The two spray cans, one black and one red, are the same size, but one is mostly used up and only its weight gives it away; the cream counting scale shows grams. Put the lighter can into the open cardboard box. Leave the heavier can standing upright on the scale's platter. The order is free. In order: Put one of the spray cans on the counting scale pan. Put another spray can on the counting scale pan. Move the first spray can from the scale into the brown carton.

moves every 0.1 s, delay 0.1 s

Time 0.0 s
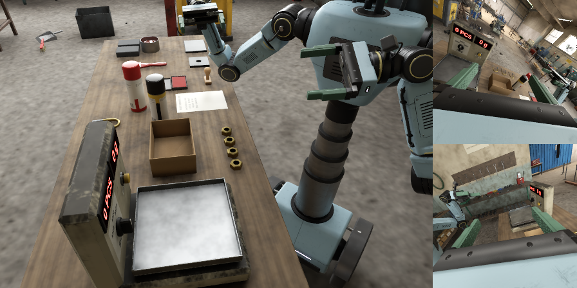C540 R488583479510507401401507490110e514646545 L545579400401514508503465594110e632637378

hold
R498503502501501500500 L501499500
R494509504502503499500 L502498499499500499500
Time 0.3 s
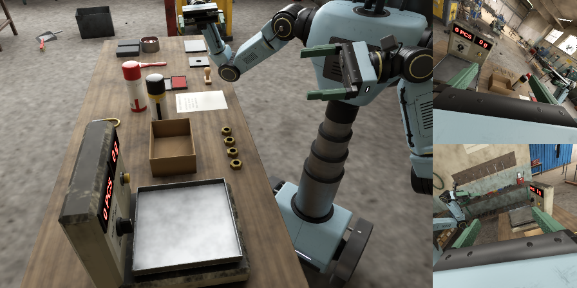C540 R488583479510507401401507490110e514646545 L545579400401514508503465594110e632637378

R489517507504506499500 L504497498499500497500
R484524510506510498500 L505496498498500495500
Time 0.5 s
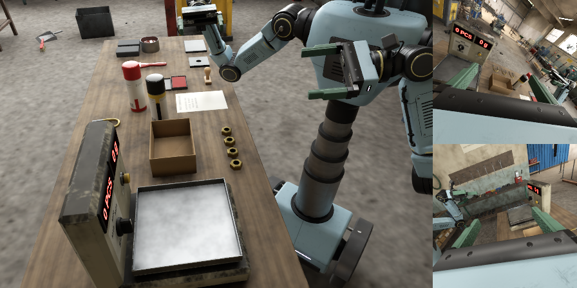C540 R486586480507509401401508494110e515647545 L545578400401515508503466594110e632636377

R482527512508513498500 L507495497497501494500
R482527512509514498500 L508495497496501492500
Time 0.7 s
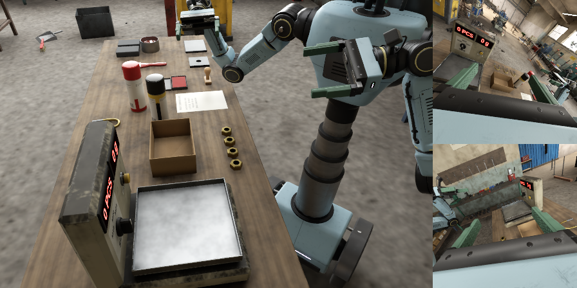C540 R482591483499514401400509503110e518648547 L547577399402519508502468595110e631633375

R483525512510514497500 L508495496496500491500
R483524512510515497500 L508495496496500490500
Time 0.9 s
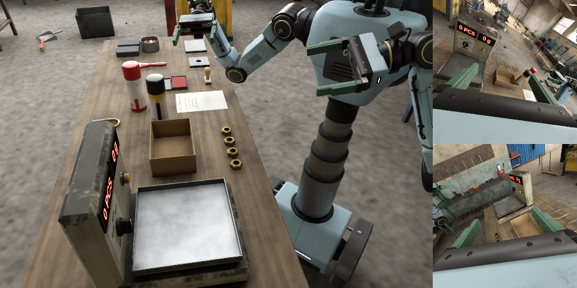C540 R478597486488521403402510514110e521649548 L549576399404525508500471596110e631629373

R483523511509515497500 L508495497496501490500
R484522511509515497500 L508495497495501490500
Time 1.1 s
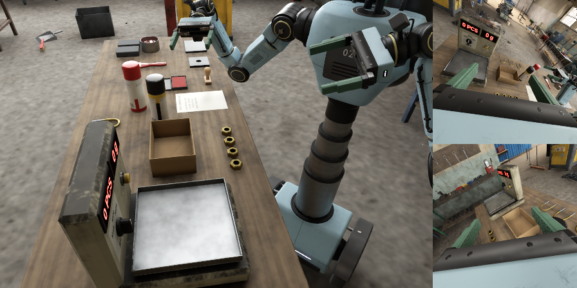C540 R474603488478528407404511526110e524650551 L550575398406533507498474597110e631623370

R485523511510514498500 L508495496495501491500
R485523512510514498500 L508495496496501491500
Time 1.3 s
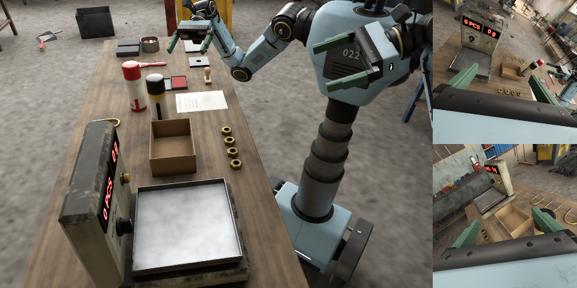C540 R471607491468535412408511537110e527650552 L552574397409540506497478597110e631618367

R485523512509515497500 L508495497497500492500
R484523512509515497500 L507495497498500494500
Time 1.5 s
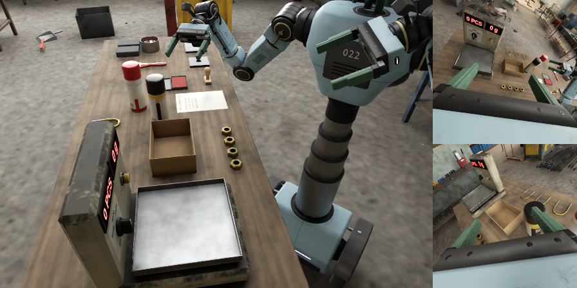C540 R468612493460542419413509548110e530650554 L554573396411546506496481598110e630613366

R484524513510515497500 L505496498498501496500
R484525514510515497500 L503497498
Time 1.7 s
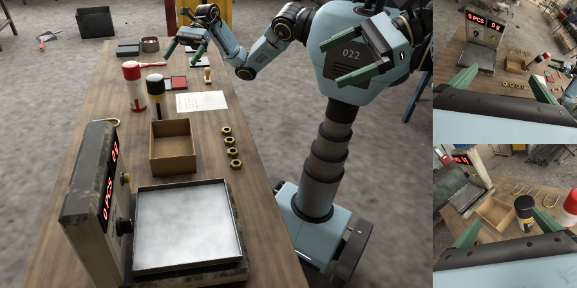C540 R464618496452548427419507558110e532650555 L555572395413550505496483598110e630609365

R484526515509514497500 L502498499499500499500
R484526515508512498500
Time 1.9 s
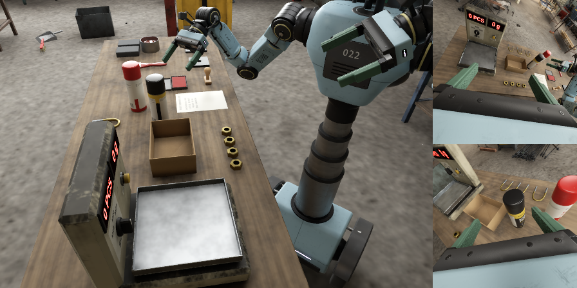C540 R460623499445554436426504567110e534650557 L556572395414551505496483599110e630608364

R486522512506509498500
R490516509504506499500
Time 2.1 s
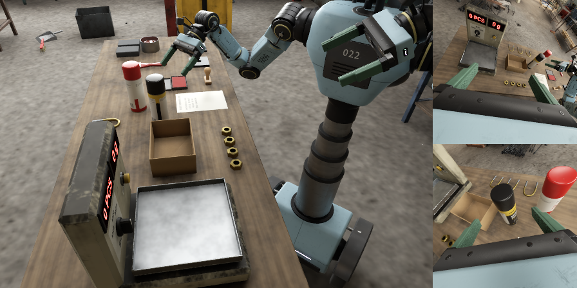C540 R457629503441559444432501573110e535650557 L556571395414551505496484599110e630607364

R494509505502503500500
hold
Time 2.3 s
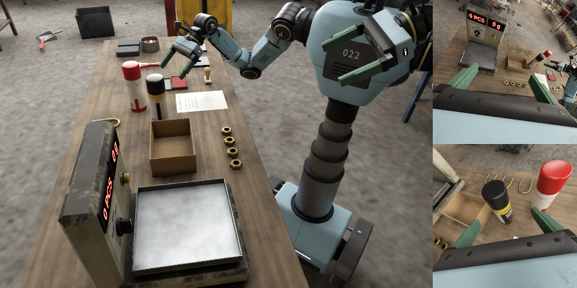C540 R455632504439560448435500576110e536650558 L556571395414551505496484599110e630607364

hold
R500500500
hold
R500501499
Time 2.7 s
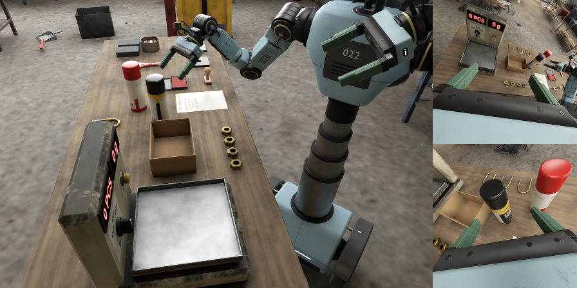C540 R455632504439560448435500576110e537650557 L556571395414551505496484599110e630607364

R498503496
R494507491
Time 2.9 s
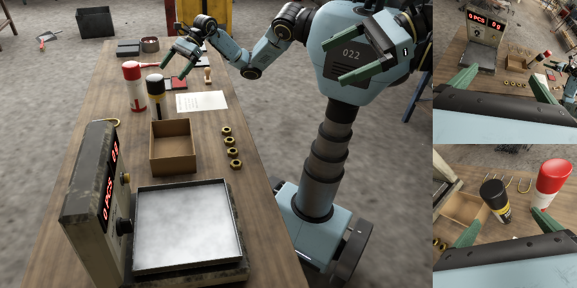C540 R455633504439560448435500576110e537651557 L556571395414551505496484599110e630607364

R488513483500501499500
R484519477
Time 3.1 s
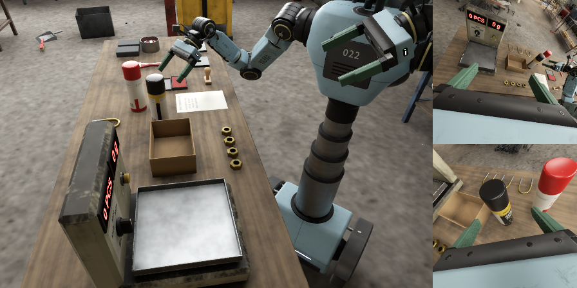C540 R453635502439560448435500576110e536651557 L556571395414551505496484599110e630607364

R482522474
R482522474
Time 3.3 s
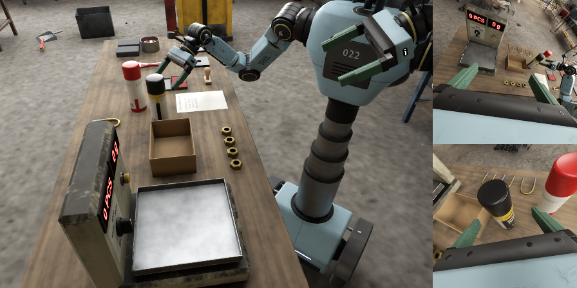C540 R449639496440561448435501576110e534652555 L556571395414551505496484599110e630607364

R483519478
R486515483
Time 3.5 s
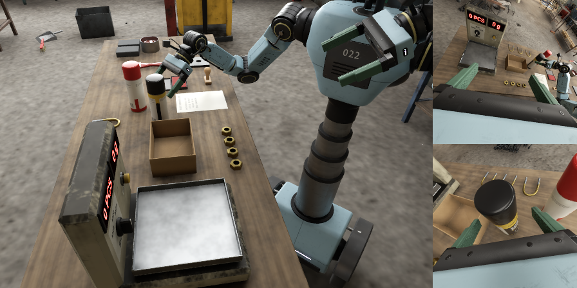C540 R445644490440561448435501576110e531652552 L556571395414551505496484599110e630607364

R491510489
R495506493
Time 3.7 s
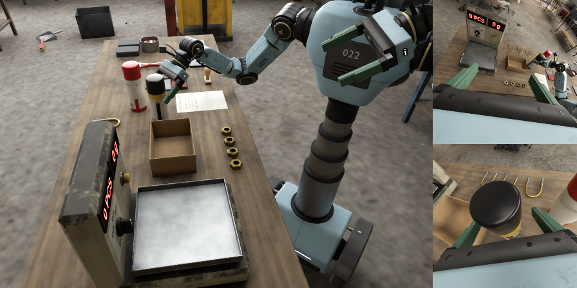C540 R442647487440561448435500576110e529653550 L556571395414551505496484599110e630607364

R497503497
hold
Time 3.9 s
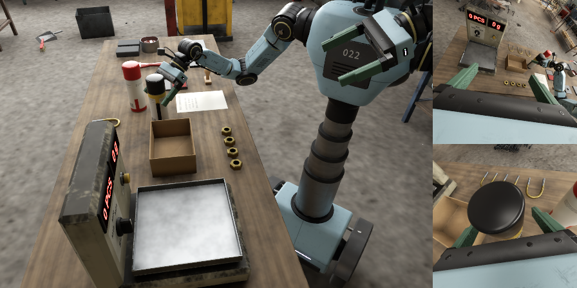C540 R441648486439561448435500576110e529653549 L556571395414551505496484599110e630607364

hold
R501499500500500500460
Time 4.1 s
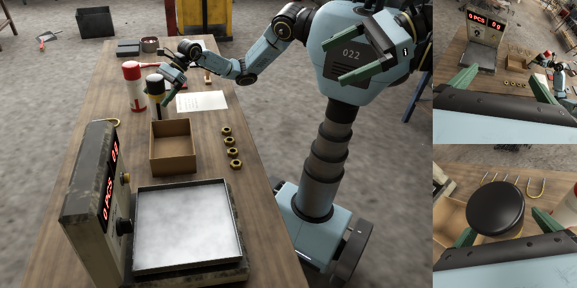C540 R441648486439561448435500576110e529653548 L556571395414551505496484599110e630607364

R501500500500500500460
R500500500500500500460
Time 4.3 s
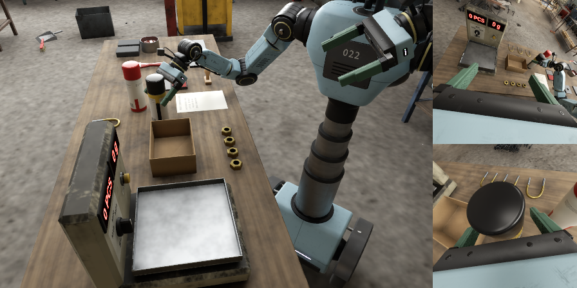C540 R441648486439561448435500576096e529653548 L556571395414551505496484599110e630607364

R500500500500500500473
hold
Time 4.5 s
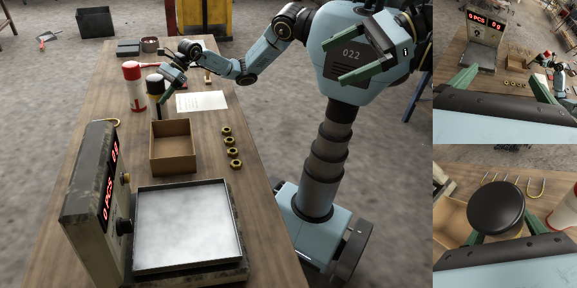C540 R441648486439561448435500576067e529653548 L556571395414551505496484599110e630607364

R500500500500500500494
R500499500
R500494500
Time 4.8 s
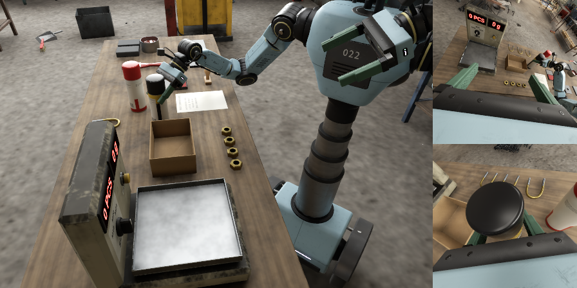C540 R441648486439561448435500576066e529653548 L556571395414551505496484599110e630607364

R500487500
R500475500
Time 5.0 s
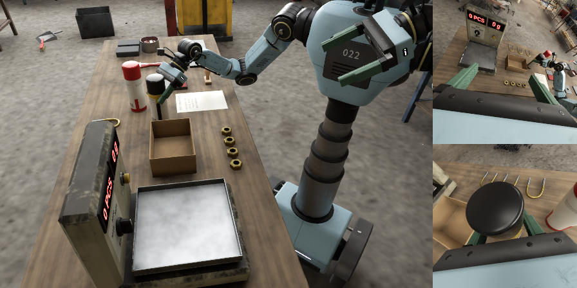C540 R441647486440561448435500576066e528653548 L556571395414551505496484599110e630607364

R500466500e481490499
R500465500
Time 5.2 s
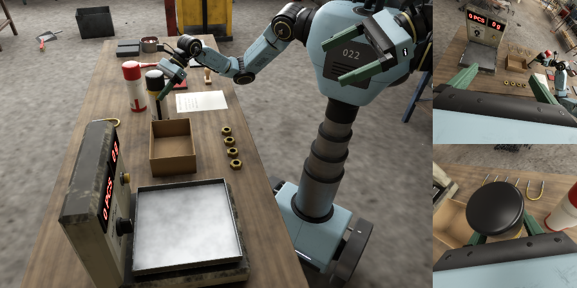C540 R441643486440561448435501576066e525651549 L556571395414551505496484599110e630607364

R500469500
R500478501
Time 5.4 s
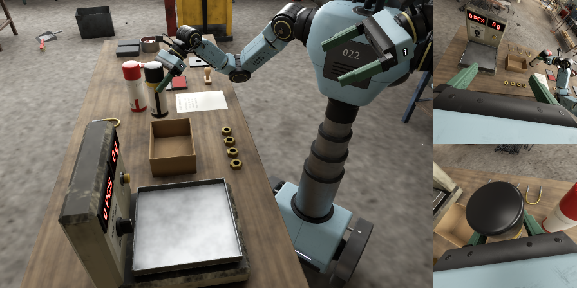C540 R441635486440561448435500576066e521649548 L556571395414551505496484599110e630607364

R500486500
R500493500
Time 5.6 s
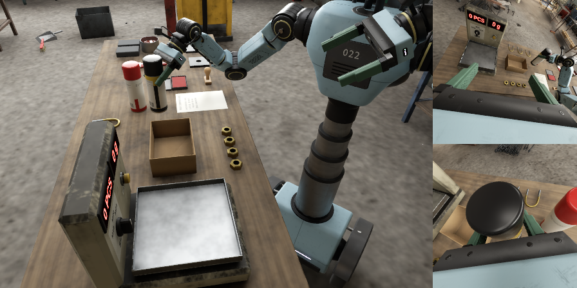C540 R441630486440561449435500576066e518647549 L556571395414551505496484599110e630607364

R500498500
hold
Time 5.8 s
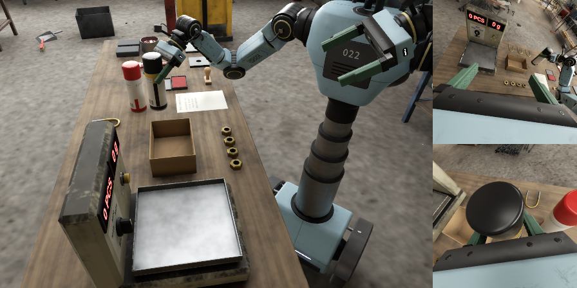C540 R441628486440561448435501576066e517646549 L556571395414551505496484599110e630607364

hold
R501493498
R503486494
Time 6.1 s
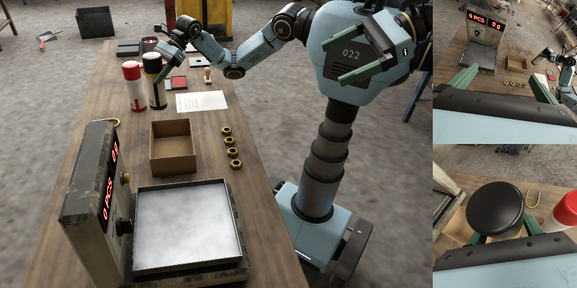C540 R441628486439561448435501576066e517646549 L556571395414551505496484599110e630607364

R507480481501499500500
R511478468501498500500
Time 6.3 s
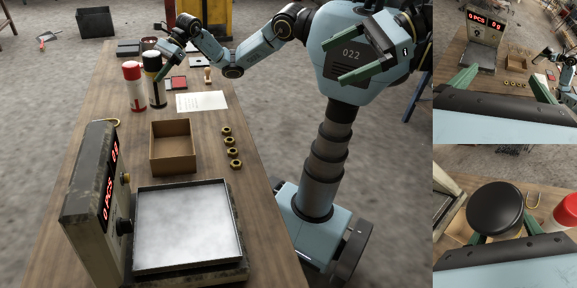C540 R442625485439561448435501576066e515644549 L556571395414551505496484599110e630607364

R515481458500497501500
R517487453499497501500
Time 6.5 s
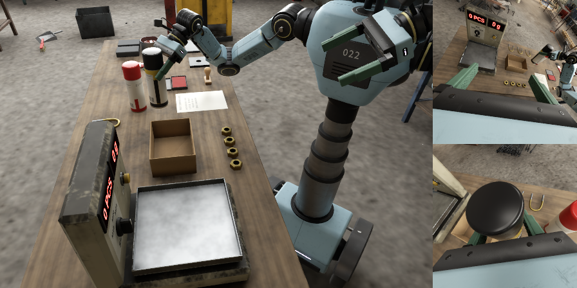C540 R444621478440561448434500575066e509640547 L556571395414551505496484599110e630607364

R518491451500497500500e476486481
R518493450500496500500e476486477
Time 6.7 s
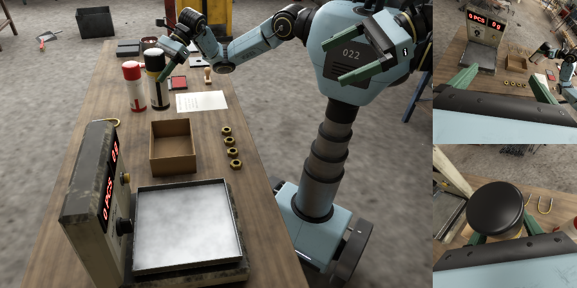C540 R448618467441561447433500574066e504637544 L556571395414551505496484599110e630607364

R518495450500496500500e478487474
R519497450500496500500e481491468
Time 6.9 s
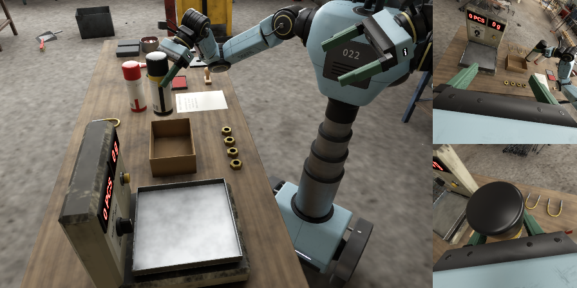C540 R452616456443561445431500572066e498634539 L556571395414551505496484599110e630607364

R519498449499495500500e485496462
R519499448499495500500e489501456
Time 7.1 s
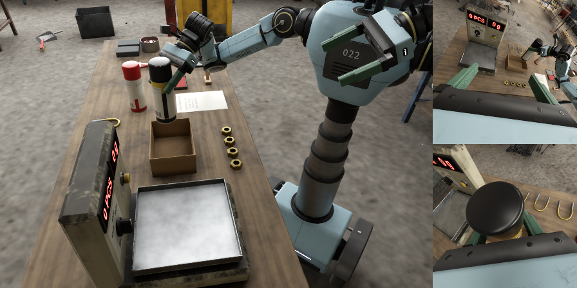C540 R456616446444561444429499570066e494631532 L556571395414551505496484599110e630607364

R519499448500495500500e493503453
R520500449500494500500e498503452
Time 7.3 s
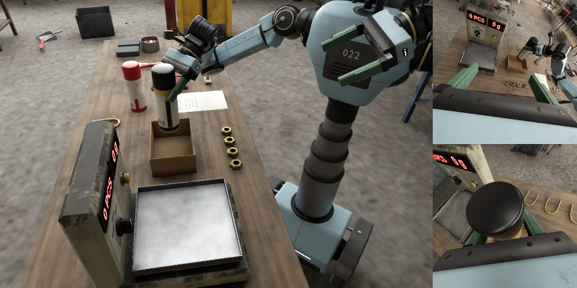C540 R460616434446561442426500568066e491631523 L556571395414551505496484599110e630607364

R520500449499494500500
R520500449499495500500
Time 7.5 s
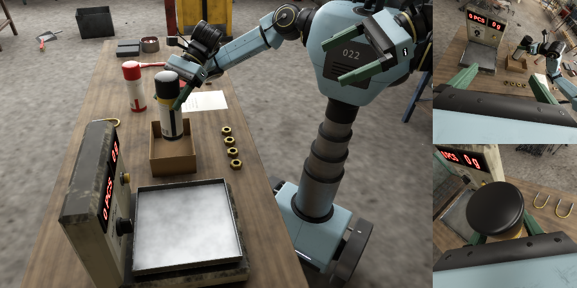C540 R464616423448561440424499565066e491632512 L556571395414551505496484599110e630607364

R520499449500495500500
R519499449500495500500
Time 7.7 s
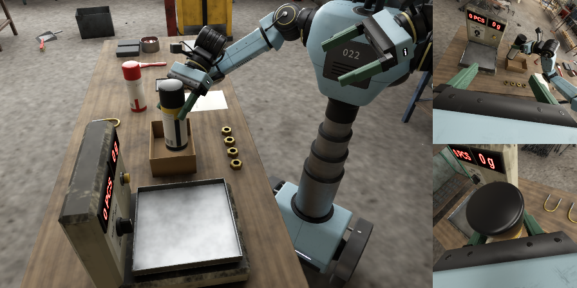C540 R468616412451560437421500562066e491632502 L556571395414551505496484599110e630607364

R519499450500495500500
R520499450500495500500e506488462
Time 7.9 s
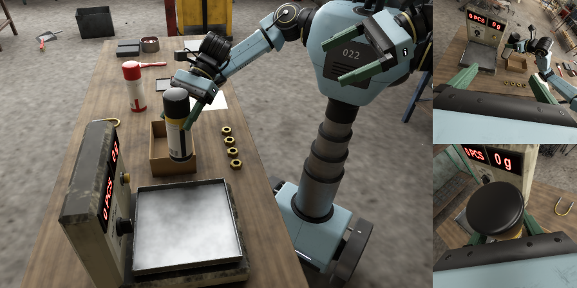C540 R472616401453561436419499559066e493631492 L556571395414551505496484599110e630607364

R520499450499496500500e507486464
R519501450499496499500e507484466
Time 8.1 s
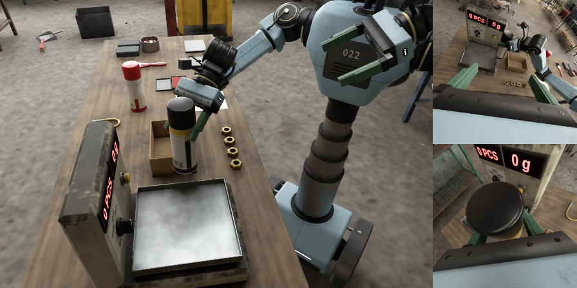C540 R477616389455561435417499556066e494628483 L556571395414551505496484599110e630607364

R519503450499496499500e508483467
R519505450500496500500e510482468
